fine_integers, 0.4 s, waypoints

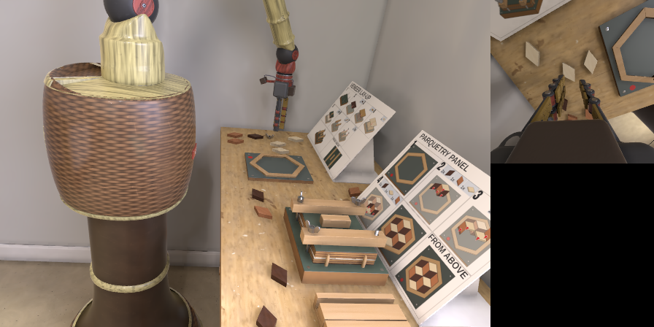R 477 421 92, 1 -1 -100, -31 -95 0, 32. Base. Camera 326 -933 556, 3 90 -43, 99 2 10
47670,42125,9151,30982,-4899,188,3175,0,0,0

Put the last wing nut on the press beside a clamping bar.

45619,49067,7504,31071,-4908,147,3175,-2,6,1
